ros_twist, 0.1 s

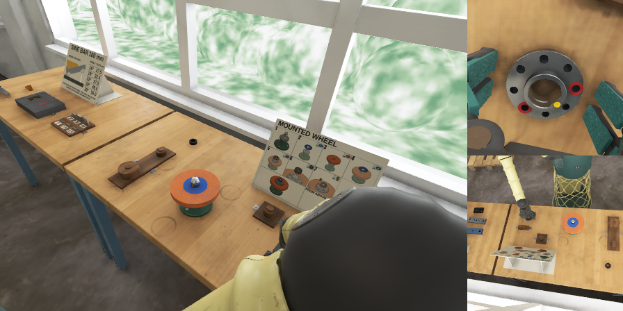R 555 -519 15, 0 0 -100, -32 -95 0, 104. Base. Camera 147 -471 760, 75 23 -61, 34 -94 5

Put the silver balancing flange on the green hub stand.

twist: {linear: {x: 0.001, y: -0.003, z: -0.006}, angular: {x: 0.00, y: 0.00, z: 0.00}}
gripper: {position: 0.070}
cmd_vel: {linear: {x: 0.000, y: 0.000}, angular: {z: 0.00}}
